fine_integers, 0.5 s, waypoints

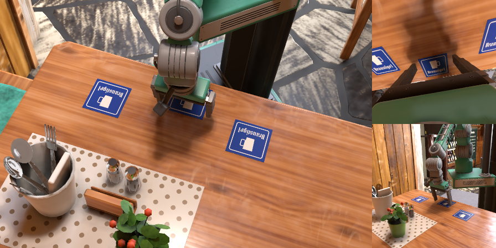R 271 314 31, -19 -20 -96, 71 -70 0, 110. Camera 613 894 1018, -27 -46 -85, -89 45 4
27116,31374,3056,27768,11611,-3874,11000

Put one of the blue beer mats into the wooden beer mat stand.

26423,31038,3031,27761,11611,-3895,11000
